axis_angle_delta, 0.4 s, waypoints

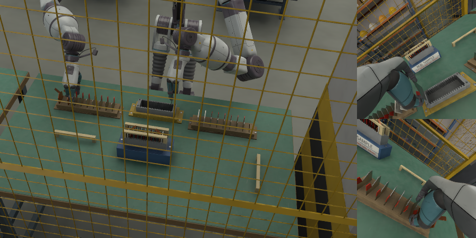R 625 -388 68, 1 -1 -100, 100 -2 1, 29, tips 21 24 153, 22 91 154, 8 55 80. L 601 66 158, 1 0 -100, -100 1 -1, 29, tips 22 -24 153, 22 -91 155, 9 -55 80. Base. Camera 2002 209 1420, -70 -5 -71, -14 99 6

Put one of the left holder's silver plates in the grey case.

right position: 0.0 0.0 0.0; rotation: 0.69 -0.71 0.11 0.1; gripper: 1.4; thumb: 0.0 0.6 -0.1; index: 0.0 -0.5 -0.1; middle: 0.0 -0.1 0.1
left position: -0.1 -2.3 -1.5; rotation: -0.01 0.97 -0.26 0.7; gripper: 1.4; thumb: 0.0 -0.5 -0.1; index: 0.1 0.6 -0.1; middle: 0.0 0.0 0.0
base: 0.0 0.0 0.0
